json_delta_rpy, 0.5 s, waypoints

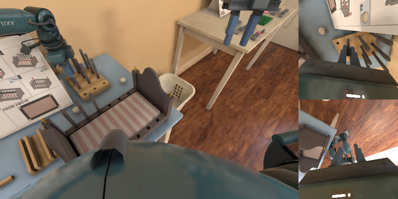R 409 -327 300, -24 6 -97, -25 -97 0, 35. L 599 210 117, 0 1 -100, 100 3 0, 11. Base. Head -12 52. Camera 103 -16 503, 60 -13 -79, -21 -98 0

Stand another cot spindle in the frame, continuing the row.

{"right": {"position": {"x": -0.1, "y": 0.0, "z": 0.1}, "rotation": {"roll": 0.0, "pitch": -0.1, "yaw": 0.0}}, "left": {"position": {"x": -38.4, "y": -35.3, "z": 61.8}, "rotation": {"roll": -0.1, "pitch": -0.1, "yaw": 0.0}, "grip": 0.00}, "base": {"forward": -0.1, "left": 0.0, "turn_left": 0.0}}
